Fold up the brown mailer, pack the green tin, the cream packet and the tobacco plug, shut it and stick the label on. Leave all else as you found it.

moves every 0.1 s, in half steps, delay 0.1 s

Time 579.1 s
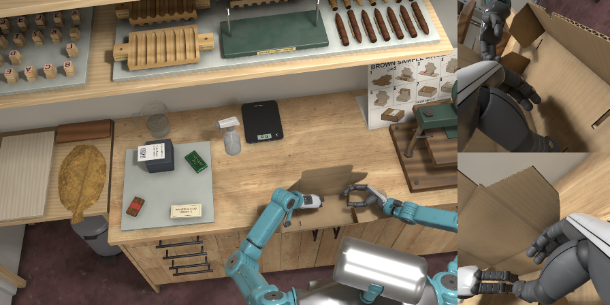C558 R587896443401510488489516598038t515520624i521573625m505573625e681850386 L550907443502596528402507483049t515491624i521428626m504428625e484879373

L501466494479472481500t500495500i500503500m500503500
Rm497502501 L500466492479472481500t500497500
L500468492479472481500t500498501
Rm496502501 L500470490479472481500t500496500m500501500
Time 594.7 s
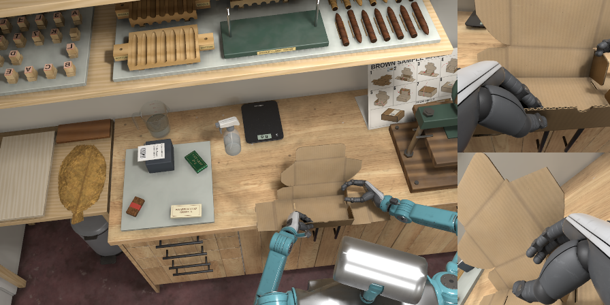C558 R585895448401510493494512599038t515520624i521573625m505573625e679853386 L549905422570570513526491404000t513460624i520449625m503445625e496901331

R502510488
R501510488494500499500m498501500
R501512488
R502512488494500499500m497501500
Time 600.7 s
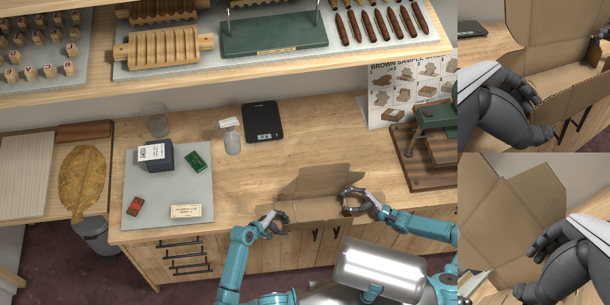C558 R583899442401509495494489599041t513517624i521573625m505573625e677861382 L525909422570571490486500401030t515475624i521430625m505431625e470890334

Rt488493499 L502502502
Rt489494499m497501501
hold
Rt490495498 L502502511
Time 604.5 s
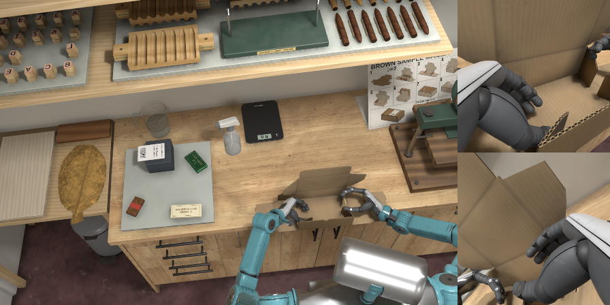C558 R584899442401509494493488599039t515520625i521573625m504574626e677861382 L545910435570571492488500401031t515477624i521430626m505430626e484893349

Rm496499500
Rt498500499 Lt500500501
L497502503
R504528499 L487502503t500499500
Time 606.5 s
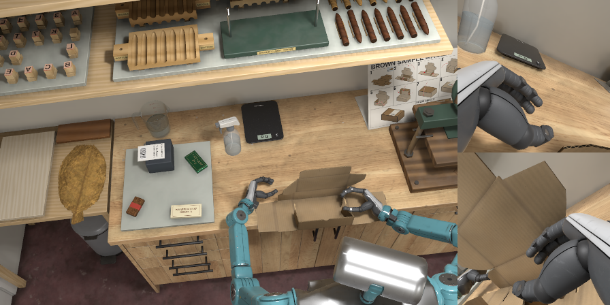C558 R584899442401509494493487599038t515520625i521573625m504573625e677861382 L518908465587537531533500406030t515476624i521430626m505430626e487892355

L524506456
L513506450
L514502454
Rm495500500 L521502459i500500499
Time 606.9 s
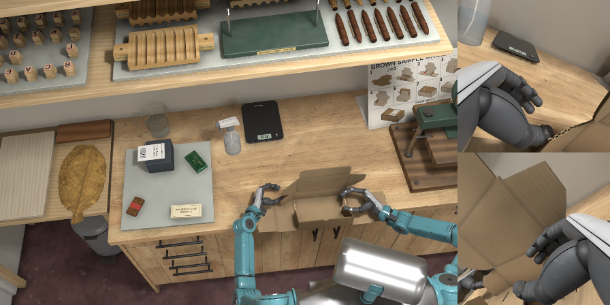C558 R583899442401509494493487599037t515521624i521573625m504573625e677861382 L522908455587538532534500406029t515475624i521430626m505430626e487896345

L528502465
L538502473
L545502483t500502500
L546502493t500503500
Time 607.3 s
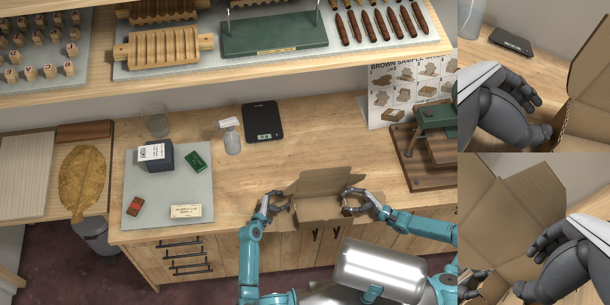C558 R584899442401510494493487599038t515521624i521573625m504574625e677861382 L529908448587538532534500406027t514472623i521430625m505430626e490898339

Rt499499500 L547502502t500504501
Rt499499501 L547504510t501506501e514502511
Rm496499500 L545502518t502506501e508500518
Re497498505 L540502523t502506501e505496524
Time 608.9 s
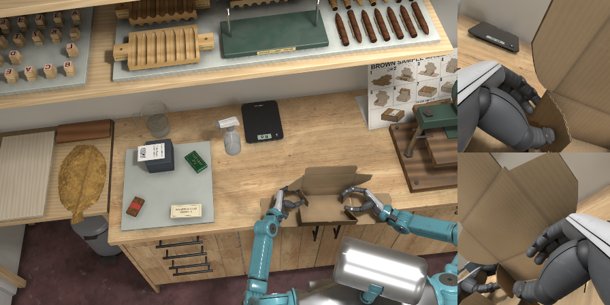C558 R584899442401511496494487599037t515520624i521573625m504572625e678860382 L541908454587538531534500406033t515479625i521430626m504431625e494898345

Lt504497500
Rm497497500 Lt504496500
hold
Lt504495500
Rm497497500
L503502503t504494500i500505499
L494500501m500501500
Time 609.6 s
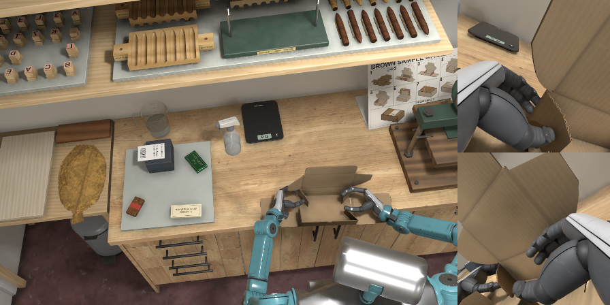C558 R584899442401511495494487599037t515520624i521573625m504573625e678860382 L541908454587538531534500406033t515478625i521430626m504430625e494898345

L476498497t503494499i499506499
Rm497498499 L453496492t502495499
L433498486t499500499
Rt500499501 L428496485t497503500i500497500
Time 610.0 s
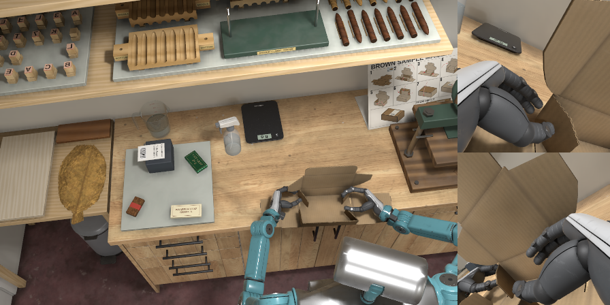C558 R584899442401511495494487599037t515520624i521573625m504573625e678860383 L534908452587538531534500406024t518472624i521435625m504431625e487897343

L425494486t497506500i501493501m500498500
L422490483t498510500i501488501m500492500
Rt499500500m496498500 L422478483
L437458487
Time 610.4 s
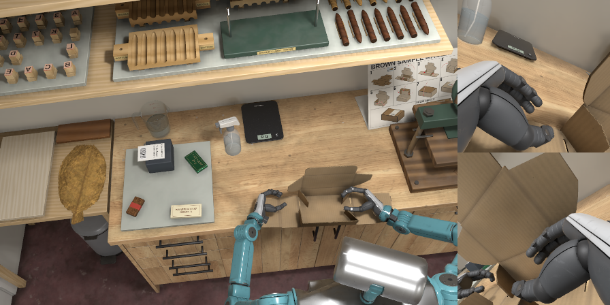C558 R584899442401511495494487599038t515520625i521573625m504573625e678860383 L518905448587538531534500406039t515480624i521426626m504426626e476893338

L463440492
L494428499
L522434505
Rt499500499m496498500 L541458511
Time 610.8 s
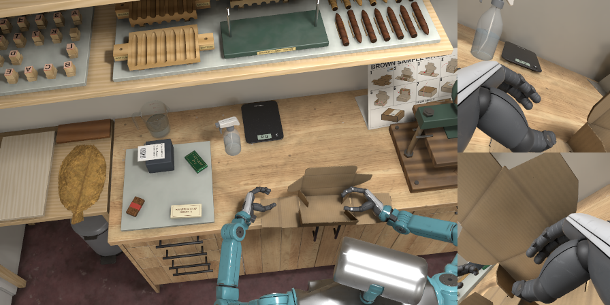C558 R584899442401511495494487599038t515520625i521573625m504573625e678860383 L513892446587538531534500406045t515483624i522423626m504423626e471890339

L552482513
L556496516
L549500519
L526502530
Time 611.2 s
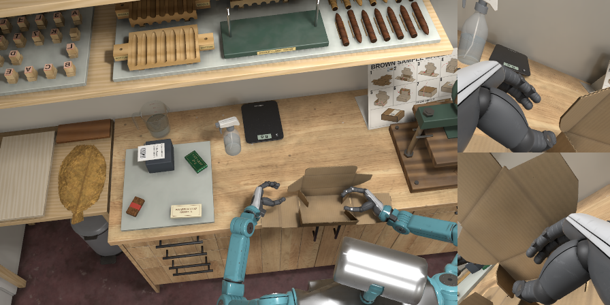C558 R584899442401511495494487599038t515521624i521573625m504574626e678860383 L523888449587538531534500406045t515483624i522423626m504423626e477893343

L502504537
L488502538
L487502534
Rm496497499 L489502534
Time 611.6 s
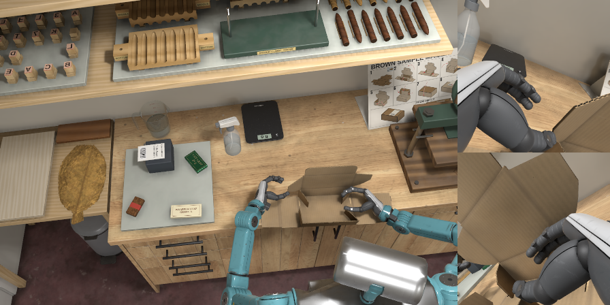C558 R584899442401511495494487599038t515520624i521573625m504574626e678860383 L524888456587538531533500406045t515483624i522423626m504423626e478891349

L494502538
L498502538
Rt499499501 L502502537
L509502535
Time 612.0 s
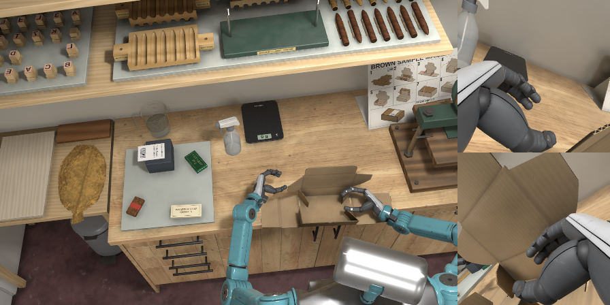C558 R584899442401511495494487599038t515520624i521573625m504573625e678860383 L523888464587537531533500406045t515483624i522423626m504423626e480889356

L514502532
Rm496498500 L517502528
L515502524
L509502514
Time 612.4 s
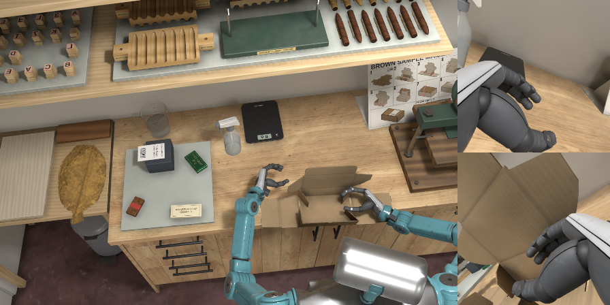C558 R584899442401511495494487599038t515520625i521573625m504573625e678860383 L526888469587538531533500406045t515483624i522423626m504423626e483887361

L505502507
Rt499500499
hold
hold
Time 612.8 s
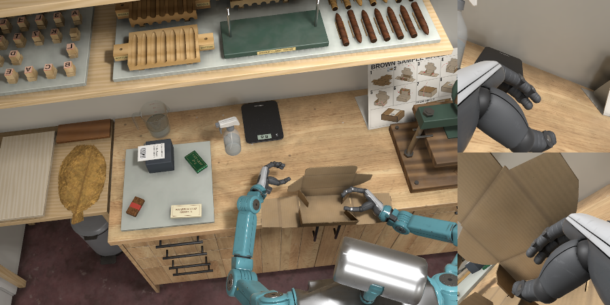C558 R584899442401511495494487599038t515520624i521573625m504573625e678860383 L527888470587538531534500406045t515483624i522423626m504423626e484887362

L497502497
L487502477
L478502459
L480502451
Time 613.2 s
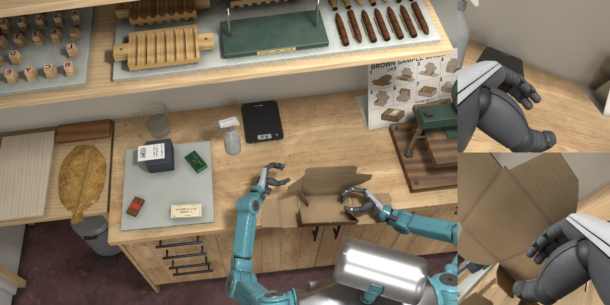C558 R584899442401511495494487599038t515520624i521573625m504573625e678860383 L525888466587538531534500406045t515483624i522423626m504423626e481889357

L490502453
L503502456
L512502462
L508502479
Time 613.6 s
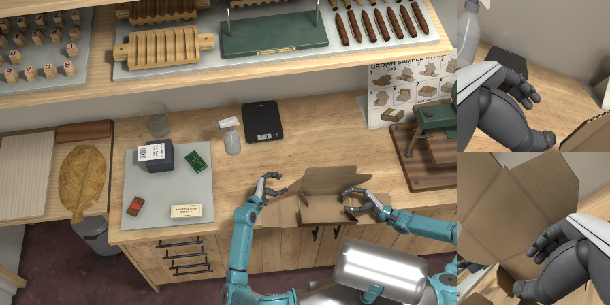C558 R584899442401511495494487599038t515520624i521573625m504573625e678860383 L524888455587538532534500406045t515483624i522423626m504423626e478891348

Rt499499501
hold
L502502502
hold
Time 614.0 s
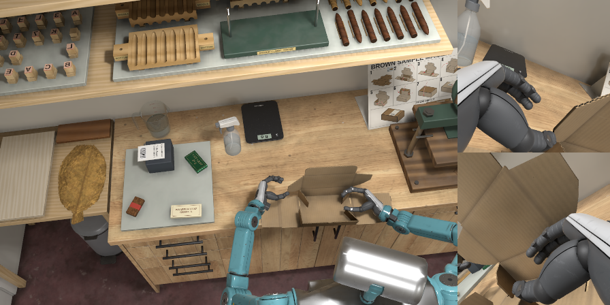C558 R584899442401511495494487599038t515520625i521573625m504573625e678860383 L524888454587538531534500406045t515483624i522423626m504423626e478892347

hold
R499520496 L500502500500502500500
R499512496 L499502496500504500500
R502504498485502501500t499500499 L504504493500508500500
R504496499484508501500t500500499 L511504488500510500500
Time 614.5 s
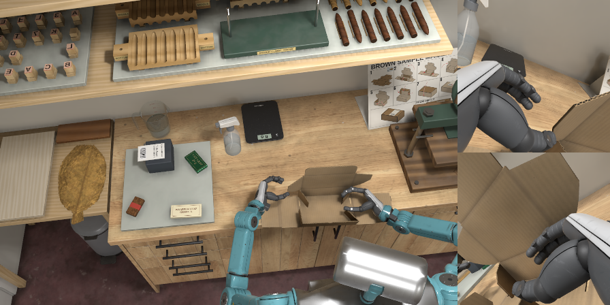C558 R584899442401511495494488599038t515520625i521573625m503573625e679860382 L524888453588538530532500405045t515483624i522423626m504423626e477891347

R508496500485508501500 L520502494
R511500498t501500500m497500500 L527502500
R516504499m498501500 L525502505
R518506500m499501500 L518502504
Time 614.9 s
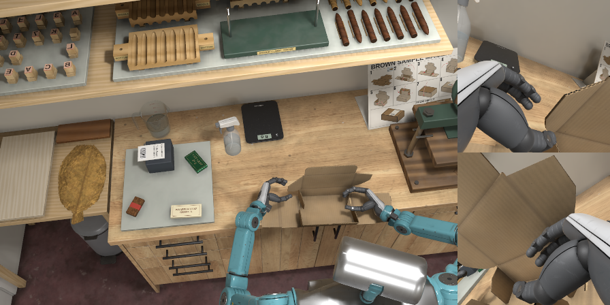C558 R586897442401511498498494600037t515520624i521573625m501571625e681859380 L529889452589538526528500404045t515483624i522423626m504423626e479892347

R516516499502500500500m500502500 L509500504
R509528498510500500500
R503536497515500499500m500503501
R501542496515500499500t496499500m500504501
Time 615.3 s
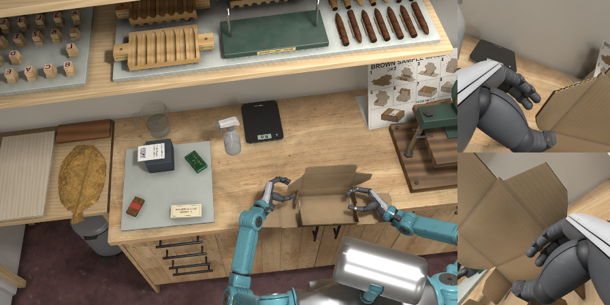C558 R588899442400510499498486599034t522523624i521573625m502571625e680861380 L531889452589538526528500404045t515483624i522423626m504423626e480892348

R503542495508500500500t492496500m500504501
Rm500503500
Rt488489501m500502500
R502532490497500497500t486486501
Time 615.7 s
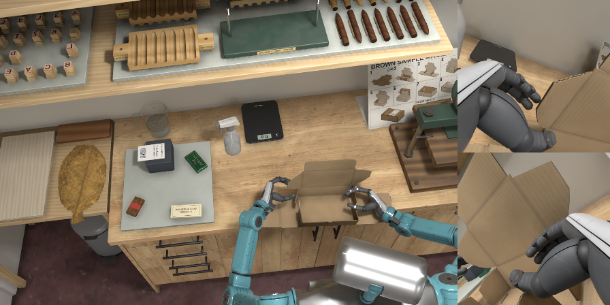C558 R588900443400509500498480598029t525529623i521573625m505575626e679862380 L531889452589538526528500404045t515483624i522423626m504423626e480892348

Rt484484501
Rt483483501m498500500
Rt481482500m498499500
Rt479482499
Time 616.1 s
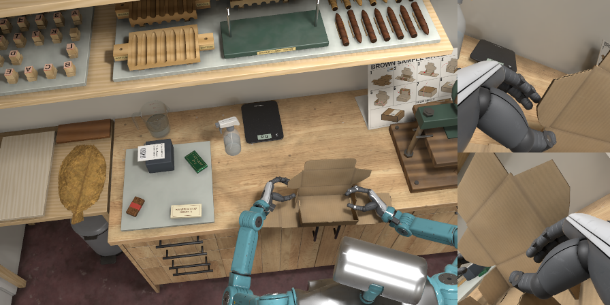C558 R588899443401510500498480598033t524526624i521573625m506575626e679862380 L531889452589538526528500404045t515483624i522423626m504423626e480892348

Rt478482499m497498500
R504536489t477483498
Rt475483497
R504540491494500499500t487496500i500497501m498496500 L502502502
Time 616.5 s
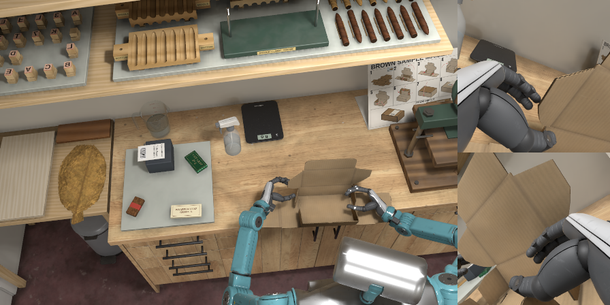C558 R588899443400510500498480598036t521522625i521573625m505573626e679862380 L530889452589538526528500404045t515483624i522423626m504423626e480892348

R505542495490500498500t494504499i500498500m499499499
R505544497486500499500t496512498i500494499m499497499
R502538498484500501500t496518494i500486496m499492498
R504536501484500501500t496518494i499485496m498491498
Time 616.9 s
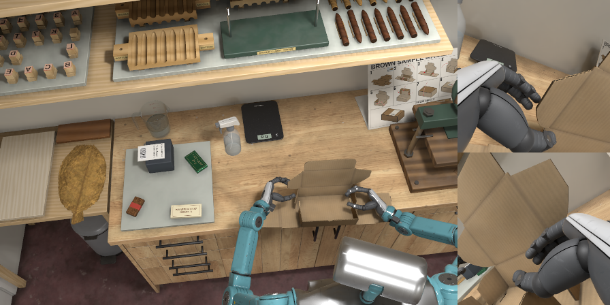C558 R588900443401510499498484599019t521535622i521568625m507571625e679862381 L531889452589538526528500404045t515483624i522423626m504423626e480892348

R503534503486500499500t498512495
Rt499503500i500497500m497496500
R504532501t499495502i500500501m497499501
Rt499492503i500502501
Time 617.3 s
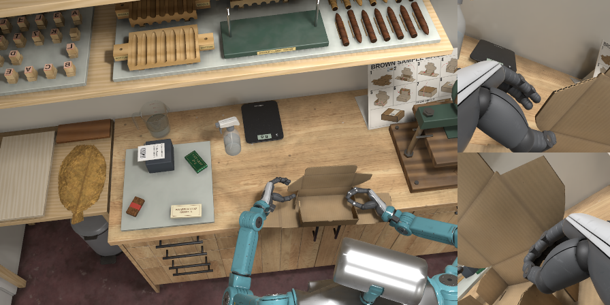C558 R588901443401511500498485599000t517546619i521558623m508562623e679862381 L531889452589538526528501404045t515483624i522423626m504423626e480892348

Rt498490503i500503501m497501501
Rt498489503i500504501m497502501
Rt497489503i501504502
Rt497490503
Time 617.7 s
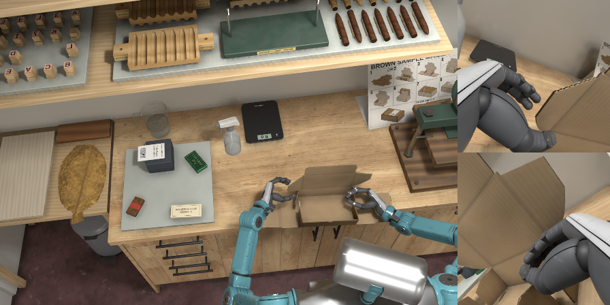C558 R588900444401511500498486599007t519540621i521561624m508563625e678861381 L531889452589538526528501404045t515483624i522423626m504423626e480892348

Ri500503501m496501500
Rt496492502
hold
Rt496493501
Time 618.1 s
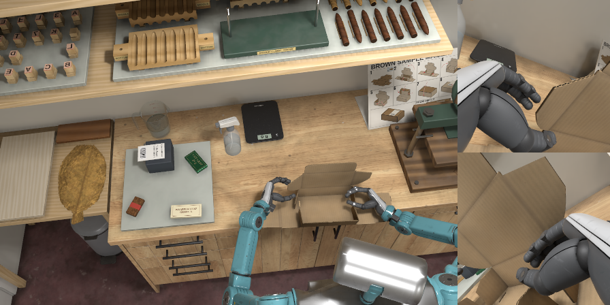C558 R588900444401511500498486599013t519536623i521564625m507564625e678861381 L531889452589538526528501404045t515483624i522423626m504423626e480892348

Ri500501500 L502502511
R504536493t496493501 L502502527
Rm497501500 L501502543
L494504548
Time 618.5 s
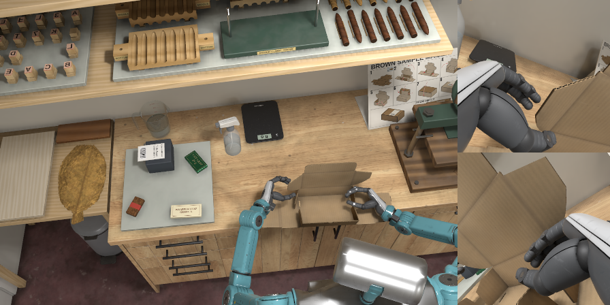C558 R588900444401511500498486599013t520536623i521565625m507565625e679861381 L531889455589538526528501404045t515483624i522423626m504423626e481891352

Rt495492501 L490504545
L493504543
L497506542
L501506541
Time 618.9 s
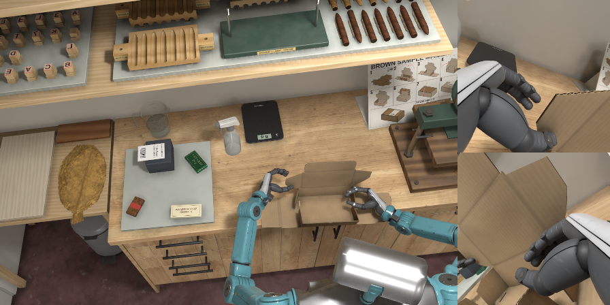C558 R588900444401511499498486599015t521535623i521565625m507566625e679861381 L529889464589537526528500404046t515485624i522423626m504423626e482888359

L504506538t500498501
Rm497499500 L509506535
L513506534t500497500
L515506534t499496500
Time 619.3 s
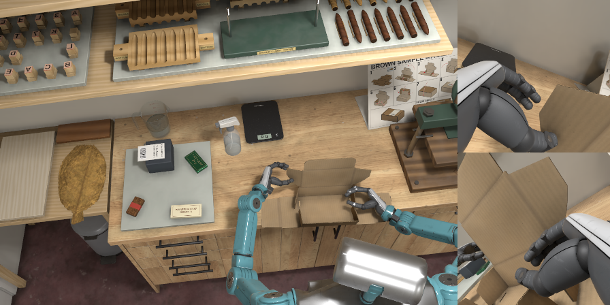C558 R588900444401511499498486599016t521535623i521565625m507567625e679861381 L530890471589537526528500404047t516485625i522423626m504423626e485885365

L515506528
L509504516
Lt500496499
hold
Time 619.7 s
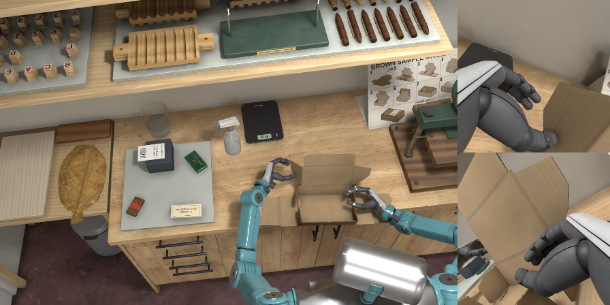C558 R588900444401511499498486599017t521535623i521565625m508568625e678861381 L532890475589538526528500404045t515483624i522423626m504423626e487884368

hold
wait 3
L500502502t500499500i500498500m500499500
L497502497498502500500t501500500
L491502486498504500500m500499500
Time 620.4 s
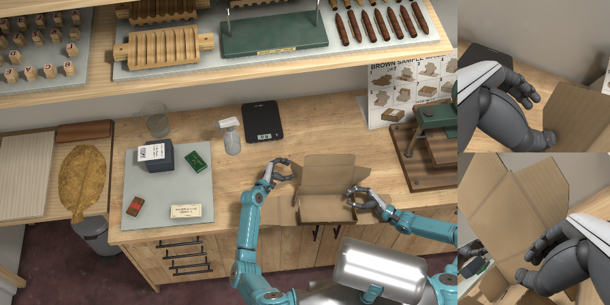C558 R588900444401511499498486599017t521535623i521565625m508568625e679861381 L532890474589538525527500404046t515483624i522422626m504422626e487884368

L489502477500506500500t501501500
L489504467
L492508460
L496518452t500501500
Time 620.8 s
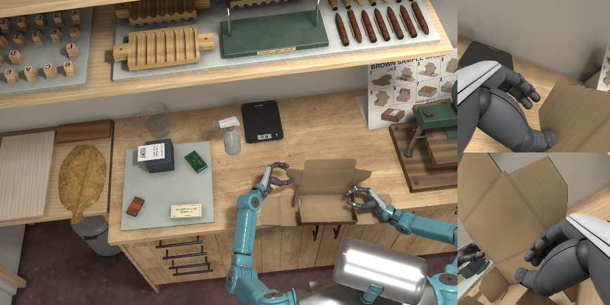C558 R588900444401511499498486599016t521535623i521565625m507566625e679861381 L530891465590538523525500403047t516484624i522421626m504422626e483887361

L498532453
L500550463
L503562478
L506564489
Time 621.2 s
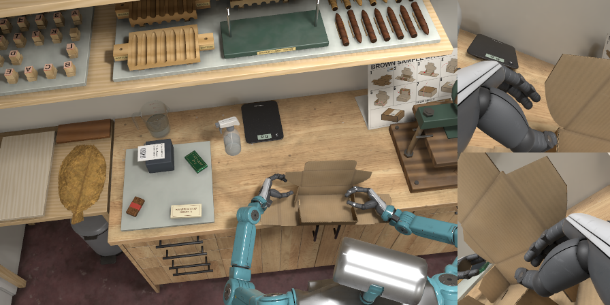C558 R588900444401511499498486599015t521535623i521565625m507566625e679861381 L529900458590538523525500403048t515484624i522421626m504422626e482891352

L507558495
L506544499
L503526503
L503512503
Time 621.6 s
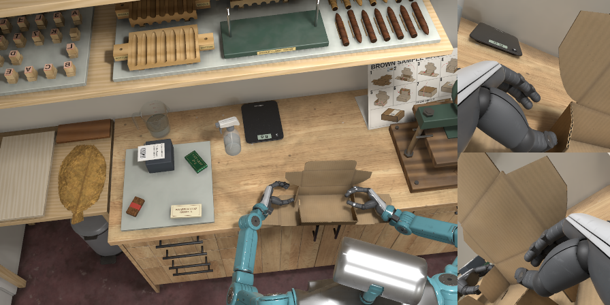C558 R588900444401511499498486599015t521535623i521565625m507566625e679861381 L530908457590537523525500403048t515484624i522421626m504422626e484893351

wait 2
L501502504
hold
L505502505
L513502505
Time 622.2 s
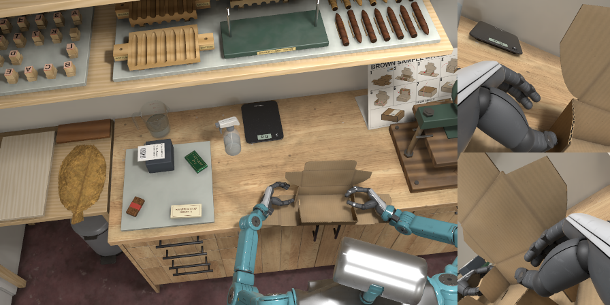C558 R588900444401511499498486599015t521535623i521565625m507566625e679861381 L531909457590537523525500403048t515484624i522421626m504422626e484893351

L524502503500502500500
L529500498
L533502501t500495500i500506500m500505500
L535504509
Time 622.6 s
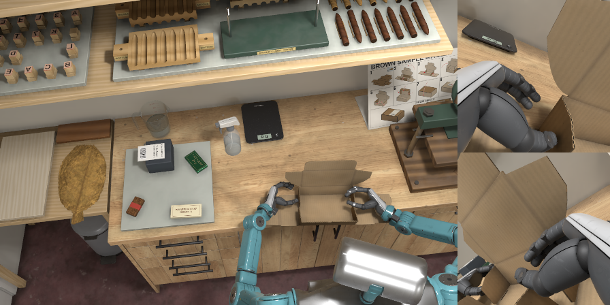C558 R588900444401511499498486599015t521535623i521565625m507566625e679861381 L537909457590537522524500403043t515482624i522424626m504424626e487894351

L534502513i500506500m500505500
L531502509t500496500i500506500m500505500
L528502502t500496500i500506500m500505500
L523502499t500496500i500506500m500505500
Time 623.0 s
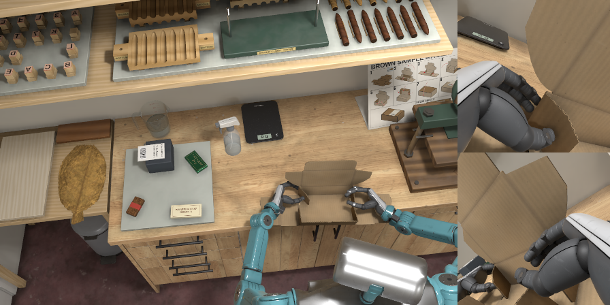C558 R588900444401511499498486599015t521535623i521565625m507566625e679861381 L543909458590537522524500403033t515478624i522431626m504430626e490894353

L519504498t500496500i500506500m500506500
L514504501t500502500i500506500m500506500
L511502504i500506500m500506500
L509502506t501495499i499504499m500502499
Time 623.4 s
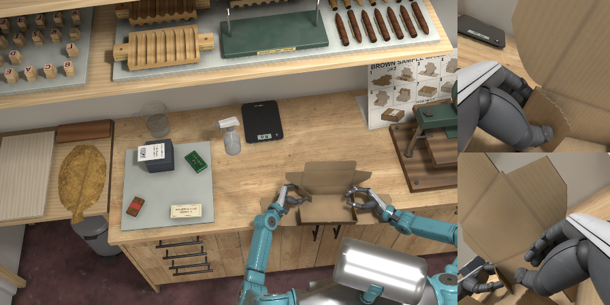C558 R587900444401511499498486599015t521535623i521565625m507566625e679861381 L545909457590537523524500403026t514477624i522437626m504436626e492895353

L509502506t502482496i499509497m500503498
L507502508t503472492i499514494m500506497
L504502509t503475491i499516493m500508496
L504504509t501484494i499517493m500508497
